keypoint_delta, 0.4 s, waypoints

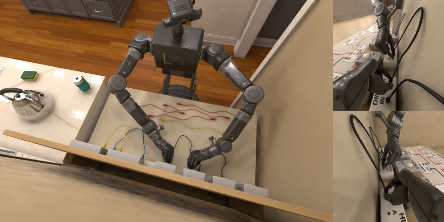R -32 968 117, 3 57 -82, 87 -42 -26, 1, tips 13 36 125, 16 58 127, 6 44 67, -10 42 59, -22 40 54. L 99 969 87, -43 58 -69, 88 42 -20, 0, tips 11 -36 125, 16 -58 126, 6 -44 67, -10 -42 59, -21 -41 54. Base. Camera 1013, -4 91 41, 100 4 0

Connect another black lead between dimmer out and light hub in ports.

R496501493503497500495501502t502509498i501490497m500501499r500500499l500501500 L500500493499500500499500500t502490497i501509497m500499499r500500500l500500499 B500500500
